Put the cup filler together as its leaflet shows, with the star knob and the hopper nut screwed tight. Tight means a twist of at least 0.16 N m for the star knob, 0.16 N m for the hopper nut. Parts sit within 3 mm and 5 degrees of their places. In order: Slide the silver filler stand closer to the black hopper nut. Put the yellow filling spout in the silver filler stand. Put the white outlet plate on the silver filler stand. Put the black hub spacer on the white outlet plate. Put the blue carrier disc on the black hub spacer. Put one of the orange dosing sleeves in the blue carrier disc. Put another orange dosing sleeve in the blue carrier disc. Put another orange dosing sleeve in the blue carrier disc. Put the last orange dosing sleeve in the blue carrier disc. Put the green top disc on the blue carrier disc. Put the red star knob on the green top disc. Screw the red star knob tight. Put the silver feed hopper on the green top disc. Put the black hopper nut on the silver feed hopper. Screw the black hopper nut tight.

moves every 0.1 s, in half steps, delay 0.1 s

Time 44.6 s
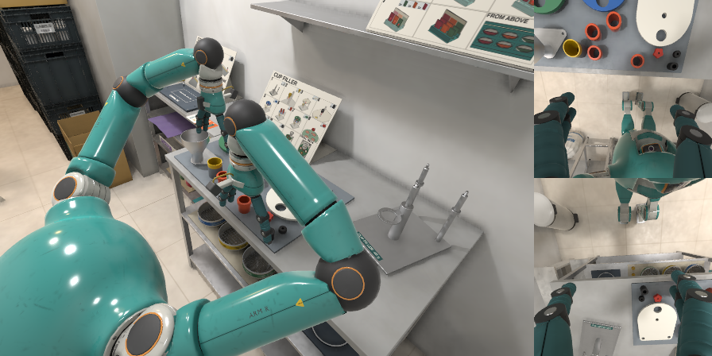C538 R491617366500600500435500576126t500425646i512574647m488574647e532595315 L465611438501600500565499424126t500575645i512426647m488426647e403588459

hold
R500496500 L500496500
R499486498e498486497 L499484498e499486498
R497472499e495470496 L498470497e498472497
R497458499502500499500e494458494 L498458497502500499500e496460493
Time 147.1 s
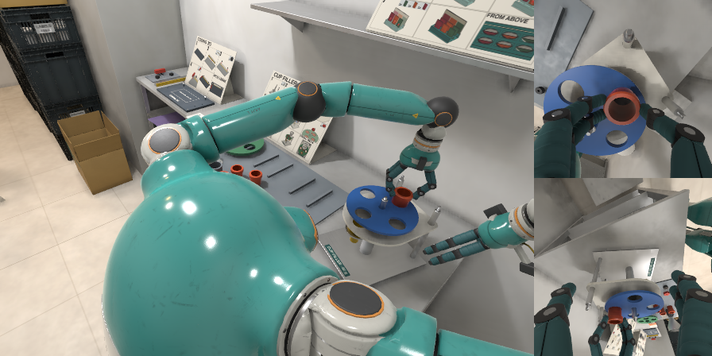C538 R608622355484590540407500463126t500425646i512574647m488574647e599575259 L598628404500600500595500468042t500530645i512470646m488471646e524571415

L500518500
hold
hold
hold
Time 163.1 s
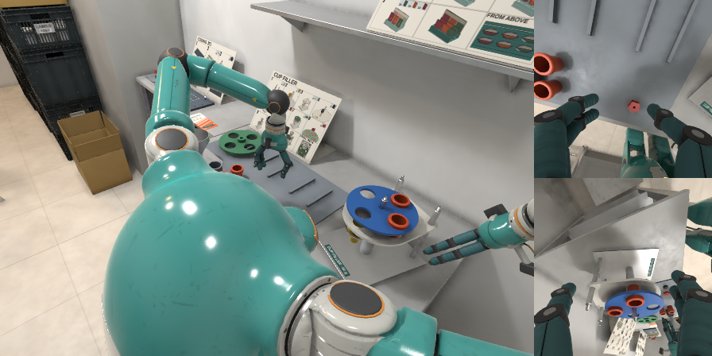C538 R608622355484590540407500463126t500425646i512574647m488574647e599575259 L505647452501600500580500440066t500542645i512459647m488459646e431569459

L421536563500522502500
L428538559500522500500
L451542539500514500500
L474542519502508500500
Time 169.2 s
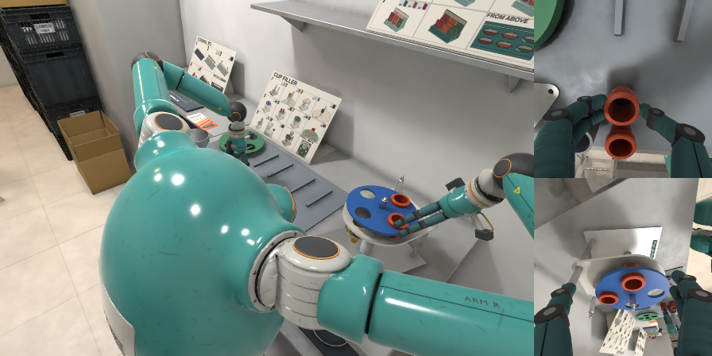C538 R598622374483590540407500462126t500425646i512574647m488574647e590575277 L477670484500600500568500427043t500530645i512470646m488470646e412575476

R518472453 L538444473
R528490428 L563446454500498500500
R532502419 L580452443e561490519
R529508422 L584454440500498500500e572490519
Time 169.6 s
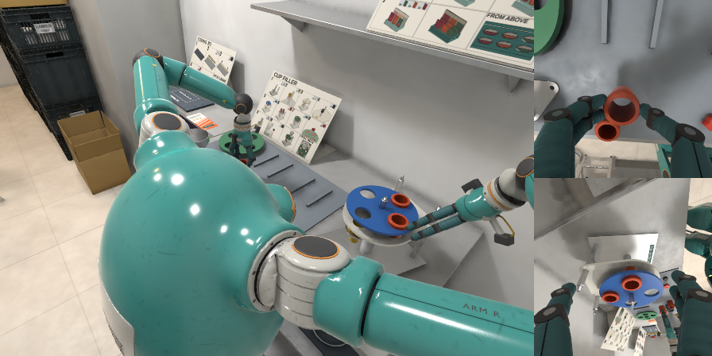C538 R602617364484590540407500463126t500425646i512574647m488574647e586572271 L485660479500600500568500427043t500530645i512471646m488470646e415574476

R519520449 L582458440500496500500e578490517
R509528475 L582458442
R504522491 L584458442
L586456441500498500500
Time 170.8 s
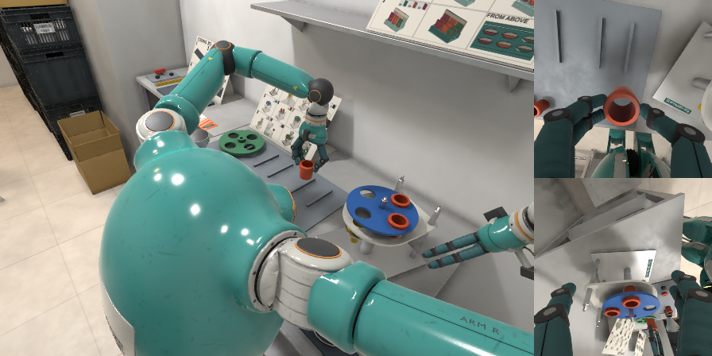C538 R606622352484590540407500462126t500425646i512574647m488574647e580571263 L541630438500600500572500431042t500530645i512471646m488470646e477564470

L582458440500498500500
L584458440500496500500
L584456440
L582460442500498498500
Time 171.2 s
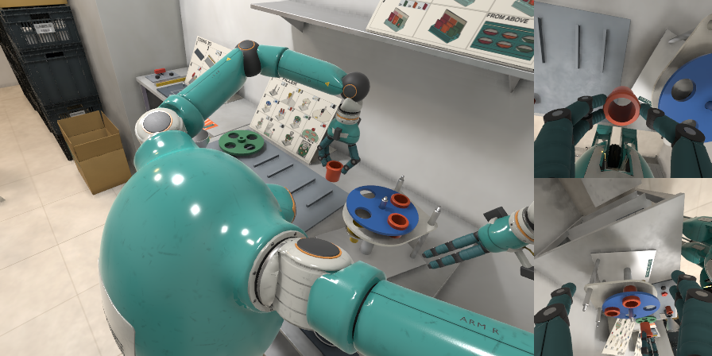C538 R606622352484590540407500462126t500425646i512574647m488574647e580571263 L557622426500600500573500432042t500530645i512471646m488470646e491561460

L580472441500498498500
L573490446500498498500
L551518464
L524538485
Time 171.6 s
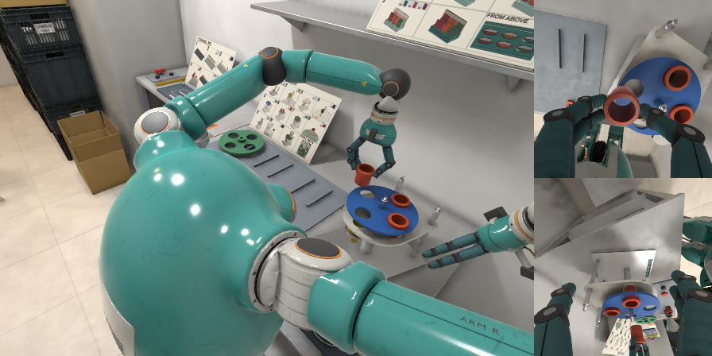C538 R606622352484590540407500462126t500425646i512574647m488574647e580571263 L576616412500600500574500433042t500530645i512471646m488470646e507562441

L507532497
hold
hold
hold
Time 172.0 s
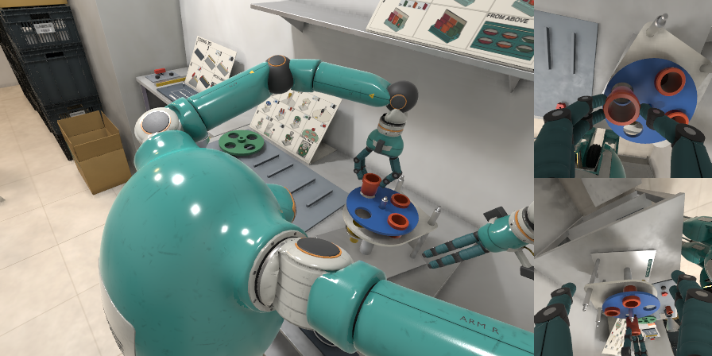C538 R606622353484590540407500462126t500425646i512574647m488574647e580571263 L577621411501600500575499433042t500530645i512471646m488470646e508564441

hold
hold
hold
L502506502
L503514503502500502500
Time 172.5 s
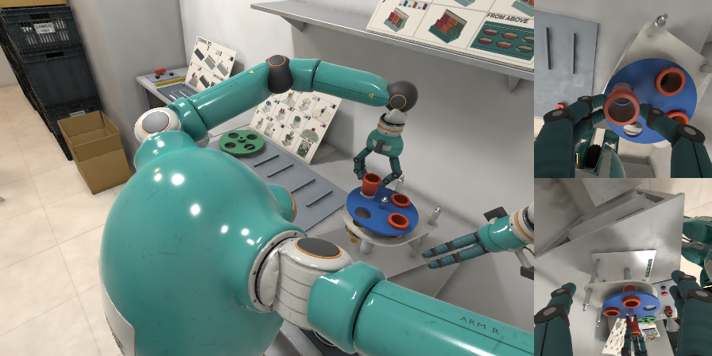C538 R606622352484590540407500462126t500425646i512574647m488574647e580571263 L577622412501600500575499433042t500530645i512471646m488470646e508565441

L503518503
L502518502
L500526500
L500532500
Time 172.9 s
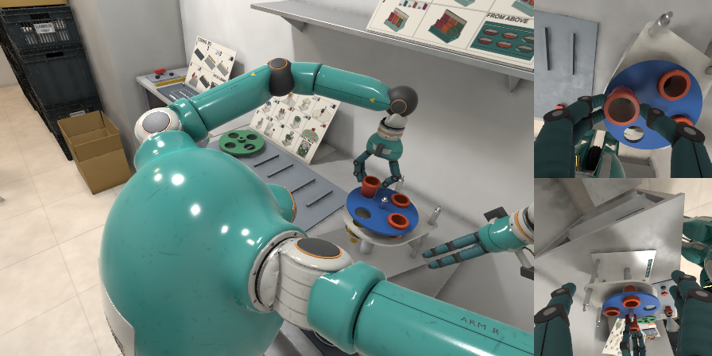C538 R606622352484590540407500462126t500425646i512574647m488574647e580571263 L578626412500600501575501433042t500530645i512471646m488470646e509567441

L500532500
L500524500
L500512500
hold
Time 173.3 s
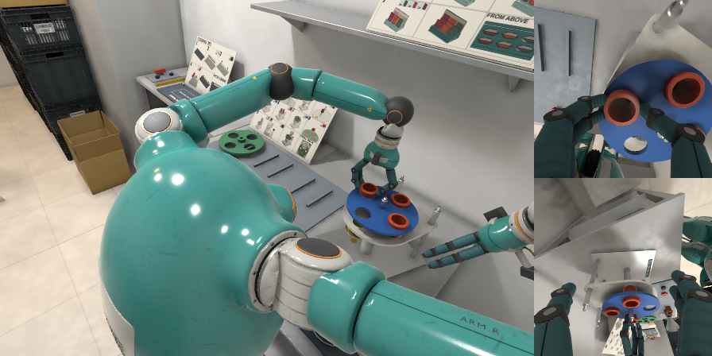C538 R606622352484590540407500462126t500425646i512574647m488574647e580571263 L578632412500600501575501433042t500530645i512471646m488470646e510570442

hold
Lt500489497i500509498m500510498
Lt500496499i500503499m500503499
Lt500501500i500499500m500499500
L500500500t500502500i500498500m500498500
Lt500503500i500497500m500497500
Lt500504500i500496500m500496500
Lt500506500i500493500m500494500
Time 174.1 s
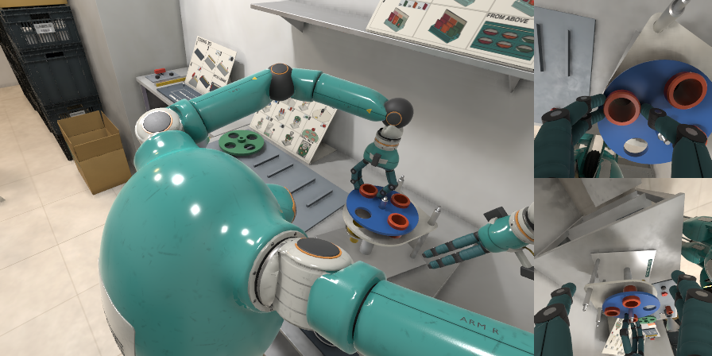C538 R606622352484590540407500462126t500425646i512574647m488574647e580571263 L578632412500600501575501433048t500533645i512468646m488467646e510570442

Li500495500m500496500
hold
hold
Li500499500
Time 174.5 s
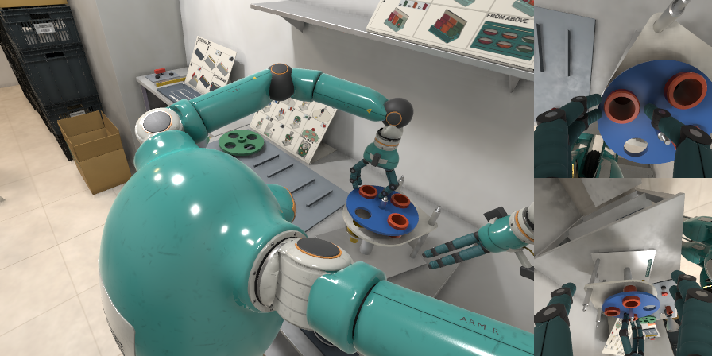C538 R606622352484590540407500462126t500425646i512574647m488574647e580571263 L578632412500600501575501433058t500538645i512463646m488463646e510570442

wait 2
L498474500500498500500t500504500i500496500m500496500
L493450505500496500500
L468440518500490500500
L438452532500484500500e446454550
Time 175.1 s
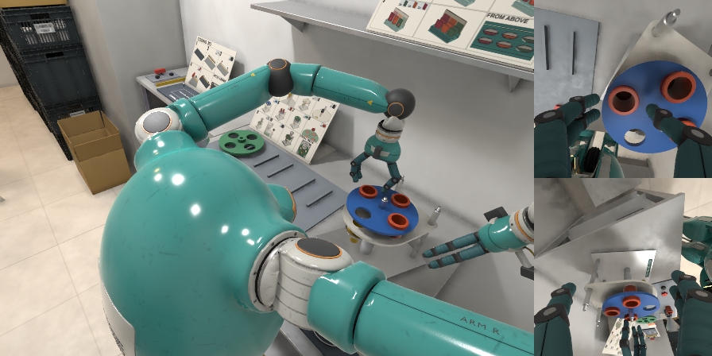C538 R606622352484590540407500462126t500425646i512574647m488574647e580571263 L575623414500600501577501436065t500541645i512459646m488460646e507565444

L419482546500482500500
L407514552500482500500
L403532551500482502500
L406530549500480502500
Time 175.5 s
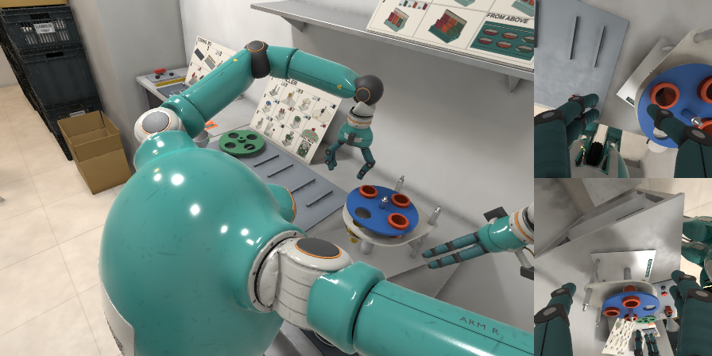C538 R606622352484590540407500462126t500425646i512574647m488574647e580571263 L556624424500600501585500447066t500542645i512459646m488459646e490560460

R500500500 L406530549500480500500
L403532551500482500500
L403532551500482502500
L405532551500482502500e406504539
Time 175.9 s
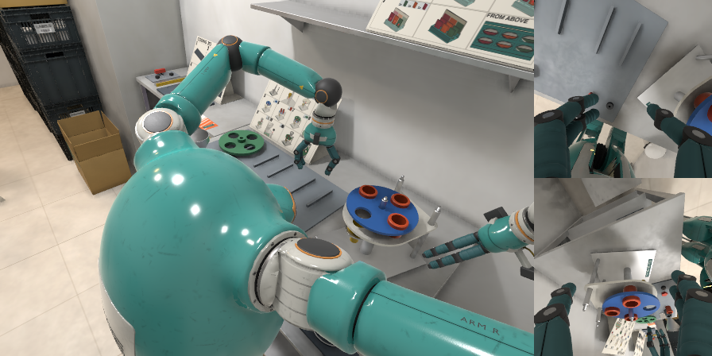C538 R606622352484590540407500462126t500425646i512574647m488574647e580571263 L538630434501600501591500459066t500542645i512459646m488459646e476561469

L408532550500482502500e403504532
L405532551500482502500e398510527
L403532551500480502500e393512520
L405532551500480500500e393512512
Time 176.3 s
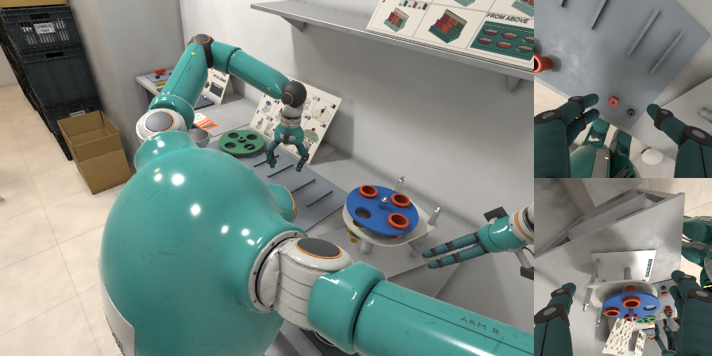C538 R606622352484590540407500462126t500425646i512574647m488574647e580571263 L515638446500600500596500474066t500542645i512459646m488459646e449563478

L405532551500482500500
L404532549500482502500
L406530549500482500500
L406532549500482500500
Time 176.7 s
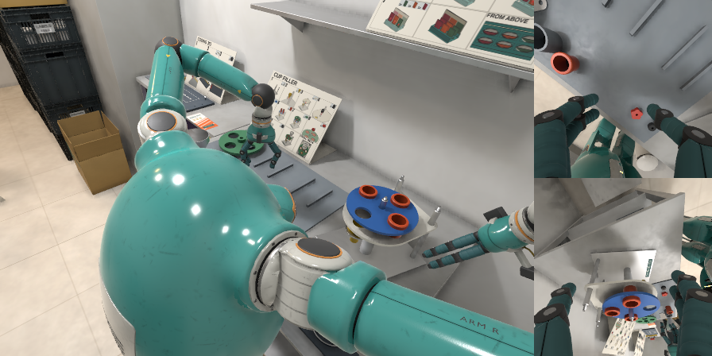C538 R606622353484590540407500462126t500425646i512574647m488574647e580571263 L494645458501600500599499488066t500542645i512459646m488459646e424567477

L405532551500482502500
L405532551500480502500
L408532550500482500500
L415534545500484500500
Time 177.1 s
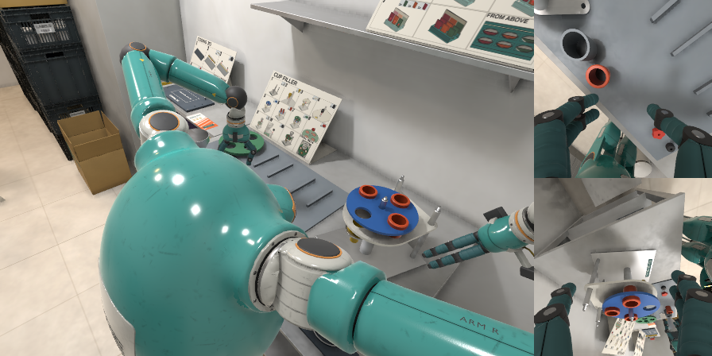C538 R606622353484590540407500462126t500425646i512574647m488574647e580571263 L473652469501600499600499502066t500542645i512459646m488459646e402569469

L440538530502488502500
L468542516
L491528506500498500500
hold
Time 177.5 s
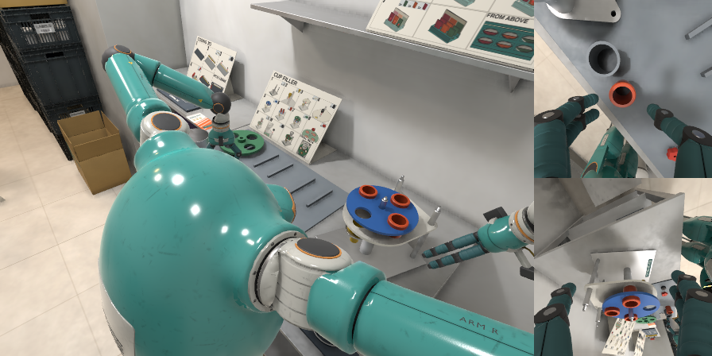C538 R606622352484590540407500462126t500425646i512574647m488574647e580571263 L465660473500600500600500507066t500542645i512459646m488459646e397570466

L500500500
hold
hold
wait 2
L500516500
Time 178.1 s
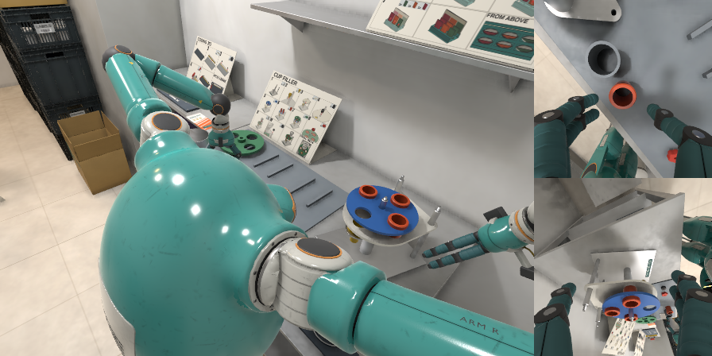C538 R606622352484590540407500462126t500425646i512574647m488574647e580571263 L465660473500600500600500507066t500542645i512459646m488459646e397570466

L500532500
L500538500
L500536500
L500532500
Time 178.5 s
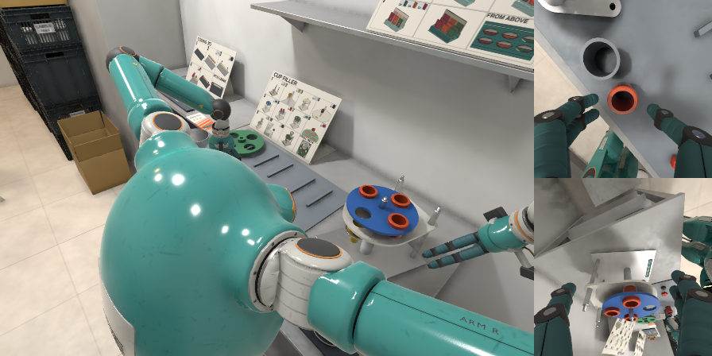C538 R606622353484590540407500462126t500425646i512574647m488574647e580571263 L465666473500600500600500507066t500542645i512459646m488459646e400572468

L500526500
L500516500
hold
hold
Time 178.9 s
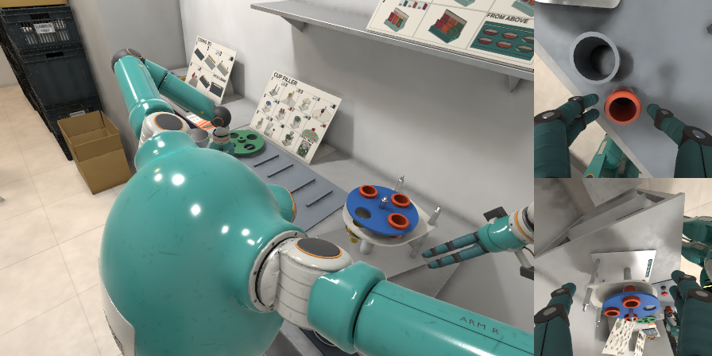C538 R606622353484590540407500462126t500425646i512574647m488574647e580571263 L465671473500600500600500507066t500542645i512459646m488459646e402573470

hold
Lt500491500i500508500m500509500
Lt500488500i500512500m500512500
Lt500488500i500512500m500512500
Lt500489500i500512500m500512500
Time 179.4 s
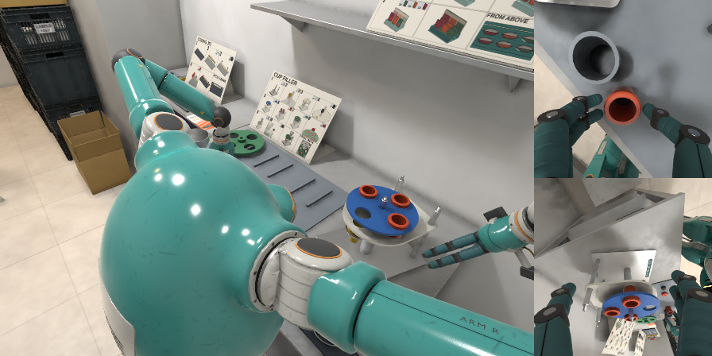C538 R606622352484590540407500462126t500425646i512574647m488574647e580571263 L465671473500600500600500507047t500532645i512468647m488469646e402573470

Lt500499500i500501500m500501500
Lt500493498i500504499m500504499
L500500500t500487497i500508498m500508498
Lt500485496i500511498m500510498
Lt500484496i500513497m500512497
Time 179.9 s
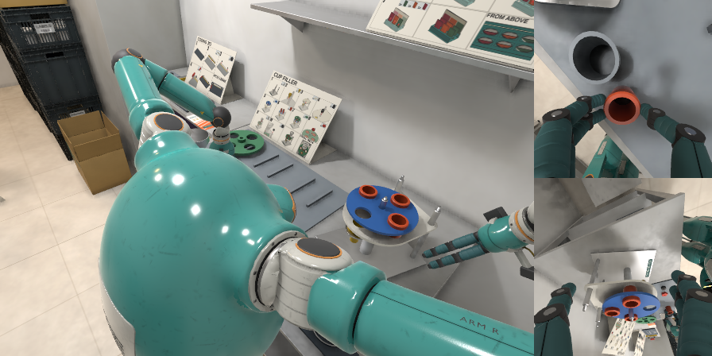C538 R606622352484590540407500462126t500425646i512574647m488574647e580571263 L465671473500600500600500507043t500530645i512469647m488470646e402573470

Lm500513497
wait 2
L505476497
L512454490
L534446473502502500500
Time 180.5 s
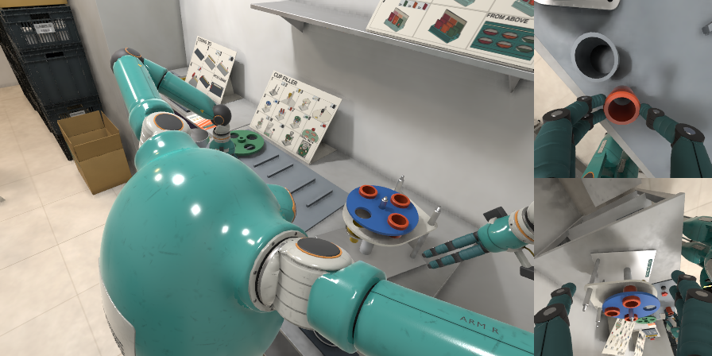C538 R606622353484590540407500462126t500425646i512574647m488574647e580571263 L466667473500600500600500507042t500530645i512470647m488471646e401572469

L559450455e540490523
L575456444500504500500e565490532
L582458440500506500500e576488535
L579462437e589492533
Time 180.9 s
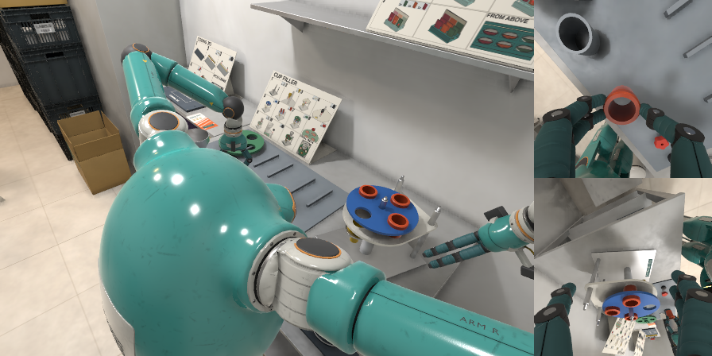C538 R606623352483590540407499462126t500425646i512574647m488574647e580571263 L481656461500600500600500504042t500530645i512470647m488471646e413570474

L581456437500504500500e593486526
L581462437498504500500e600484521
L580462439498504500500
L581462437498504500500
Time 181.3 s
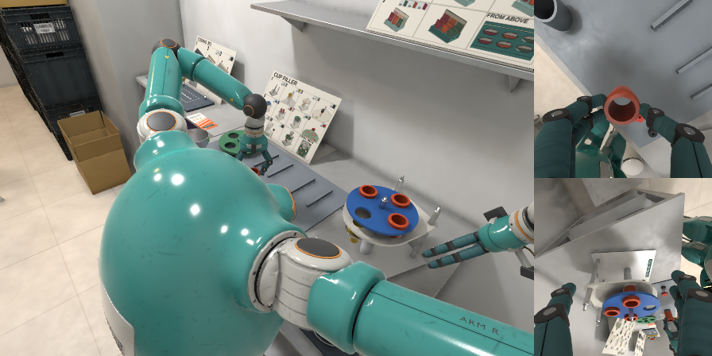C538 R606623352483590540407500462126t500425646i512574647m488574647e580571263 L498647447500600500600500501042t500530645i512470647m488471646e434566479

L580458439500504500500
L578460439500504500500
L580462439500504500500e601476479
L581462437498506498500e596474469
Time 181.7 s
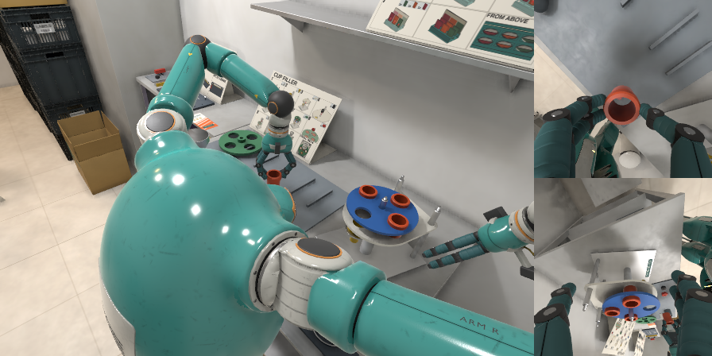C538 R606622353484590540407500462126t500425646i512574647m488574647e580571263 L515638434499600500600501498042t500530645i512470647m488471646e457562476

L581460437
L578462439500504500500
L580460439500504500500
L580460439500504500500
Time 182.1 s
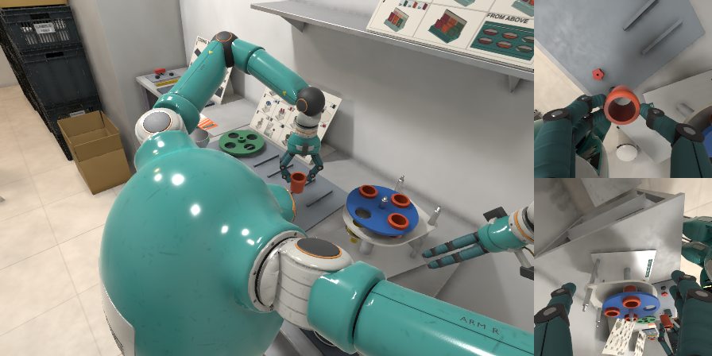C538 R606622353484590540407500462126t500425646i512574647m488574647e580571263 L530631422500600500600500495042t500530645i512470647m488471646e472559470

L578460439500504500500
L578460439500504498500
L580462439498506498500e567484435
L580462439
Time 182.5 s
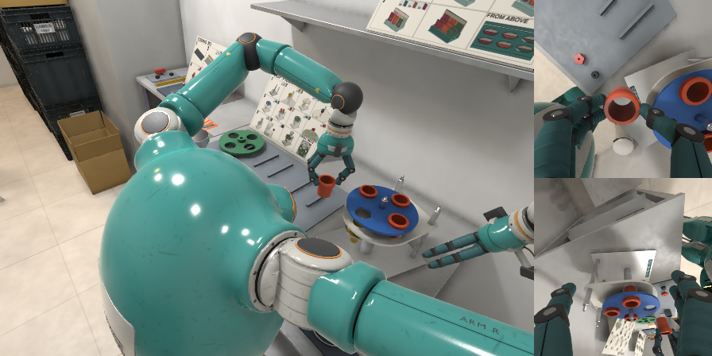C538 R606622352484590540407500462126t500425646i512574647m488574647e580571263 L550621407500600500600500491042t500530645i512470647m488471646e493555454

L578464439500504498500
L576476441500504498500
L569496447500504498500
L546522465
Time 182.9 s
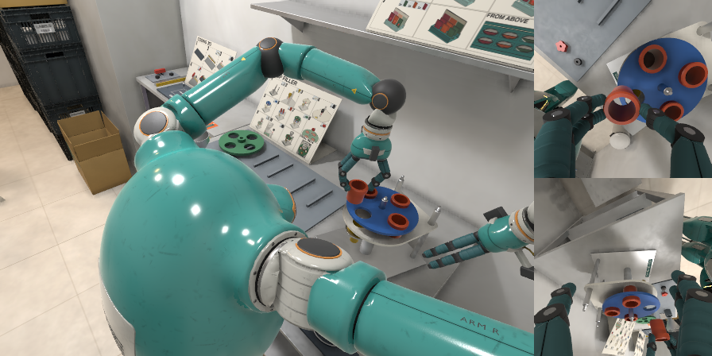C538 R606622352484590540407500462126t500425646i512574647m488574647e580571263 L565616395500600500599500489042t500530645i512470647m488471646e503555442

L522538484500502498500
L507530495
hold
hold
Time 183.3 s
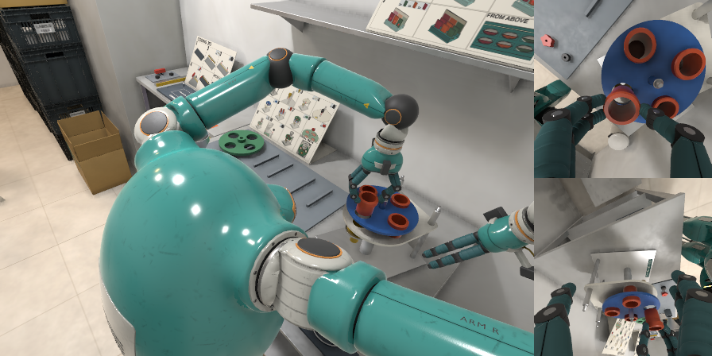C538 R606622353484590540407500462126t500425646i512574647m488574647e580571263 L569622392500600500599500488042t500530645i512470647m488471646e509559436

hold
hold
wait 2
L500506502
L501514504498500502500
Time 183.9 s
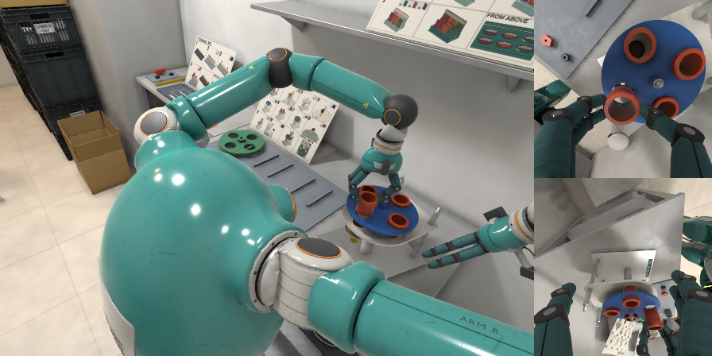C538 R606622352484590540407500462126t500425646i512574647m488574647e580571263 L569622392501600500599500488042t500530645i512470647m488471646e509559436

L502518502
L500520500
L498528500
L500534500
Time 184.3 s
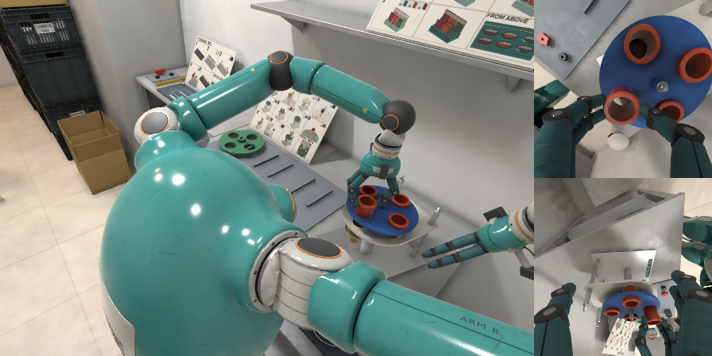C538 R606622352484590540407500462126t500425646i512574647m488574647e580571263 L569627392500600499599500488042t500530645i512470647m488471646e510561437

L500530500
L500520500
L500512500
hold
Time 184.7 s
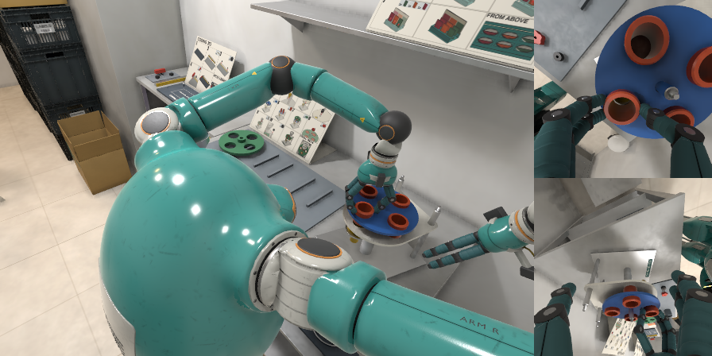C538 R606622353484590540407500462126t500425646i512574647m488574647e580571263 L569632392500600499599500488042t500530645i512470647m488471646e510564437

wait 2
Lt500492498i500507499m500506499
Lt500499500i500501500m500501500
Lt500502500i500498500m500498500
Lt500503500i500497500m500497500
Lt500503500i500496500m500496500
Lt500507500i500494500m500494500
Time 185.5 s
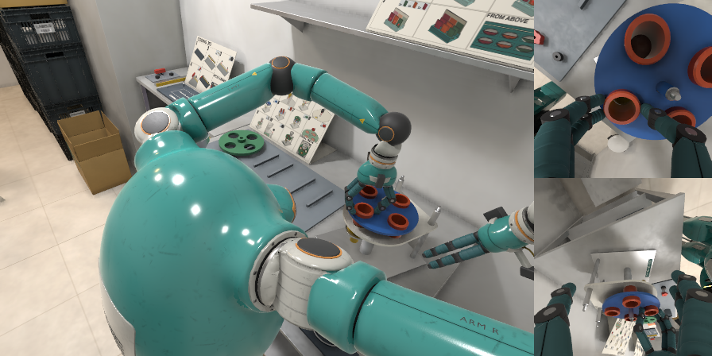C538 R606622352484590540407500462126t500425646i512574647m488574647e580571263 L569632392500600499599500488049t500533645i512467647m488468646e510564437

Lt500506500
Li500497500m500496500
hold
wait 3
L497476503t500498500i500502500m500501500
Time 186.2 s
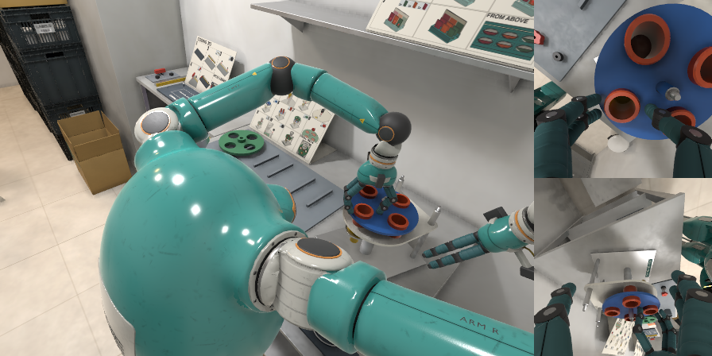C538 R606622352484590540407500462126t500425646i512574647m488574647e580571263 L569632392500600499599500488059t500539645i512463647m488463646e510564437

L491456512t500493499i500505499m500505499
L474466544t500498500i500502500m500502500
L456490572t500492499i500506499m500507499
L446508591t500501501i500500501m500500501
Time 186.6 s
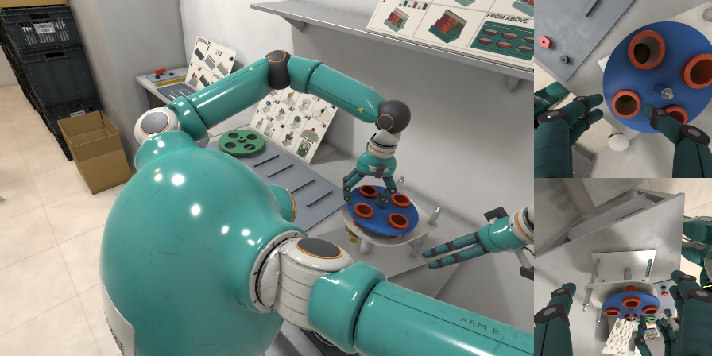C538 R606622352484590540407500462126t500425646i512574647m488574647e580571263 L566626398500600499599500488052t500535645i512465646m488465646e504560445

L443514594i500499500
L443518592
L442518590t500502500i500499500m500499500e429500563
L443518592
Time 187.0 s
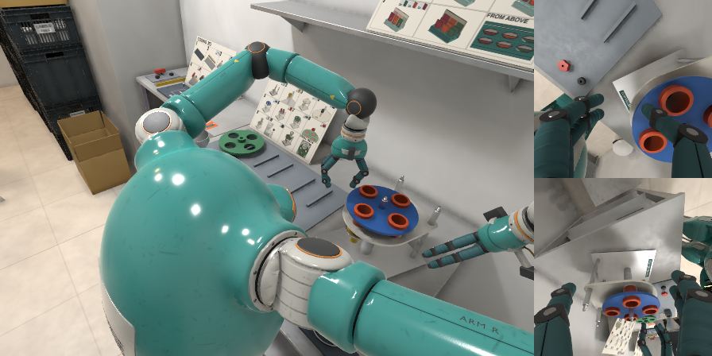C538 R606622353484590540407500462126t500425646i512574647m488574647e580571263 L555628416500600499599500488052t500535646i512466647m488466647e493561458

L443518594
L444518592
L444518592
L444516590
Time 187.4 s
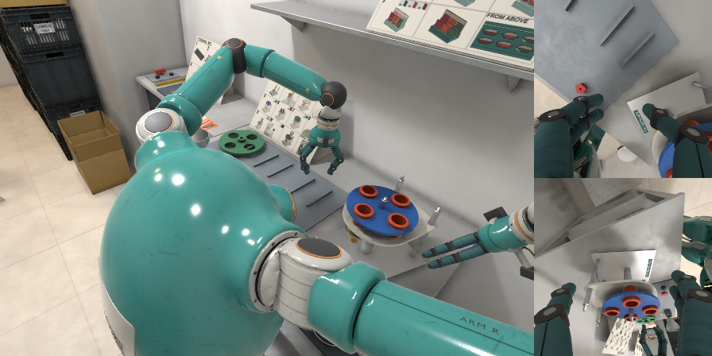C538 R606622353484590540407500462126t500425646i512574647m488574647e580571263 L543632436500600499599500488053t500536646i512465647m488466647e477563470

L444518592
L445518593e426508523
L444518592
L444516592
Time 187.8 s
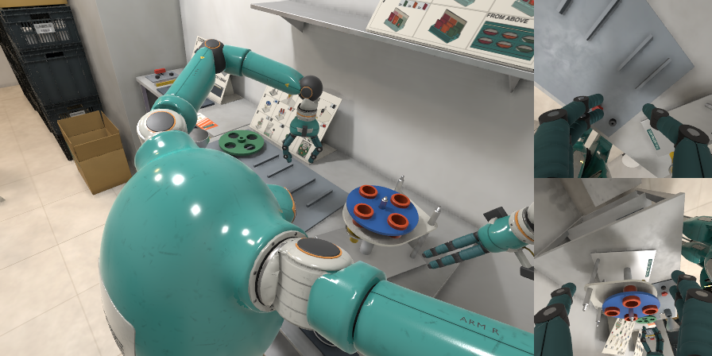C538 R606622352484590540407500462126t500425646i512574647m488574647e580571263 L531636456500600499599500488053t500536645i512465647m488466647e460566477

L444518592
L444518592
L444518592
L444518592e449508501
